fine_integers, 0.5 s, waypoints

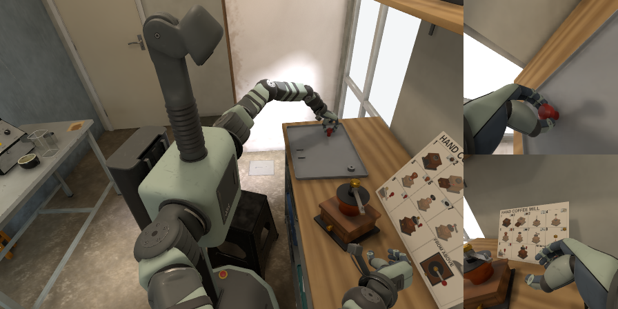R 501 -34 189, -16 83 -53, 98 19 2, 30, tips 12 18 104, 18 61 105, 3 61 105, -10 61 102. L 396 726 38, -1 0 -100, -92 -39 1, 24, tips 12 -21 104, 20 -58 105, 5 -58 105, -9 -36 47. Base. Camera 328 -438 780, -30 74 -61, 95 29 -12
50093,-3376,18947,-14198,-17414,-8020,3011,1245,1801,10441,1762,6053,10520,344,6089,10513,-1040,6088,10227,39629,72587,3813,26130,-17334,-213,2396,1247,-2149,10406,1972,-5810,10526,496,-5802,10483,-864,-3560,4726,0,0,0

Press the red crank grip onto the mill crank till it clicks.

50069,-3364,19014,-14335,-17323,-7939,2988,1273,1875,10458,1760,6153,10454,344,6104,10516,-1043,6170,10229,39686,72395,5413,26090,-17481,-73,986,1349,-3166,10158,1896,-5226,10404,498,-5308,10341,-862,-3563,4718,-58,-19,0
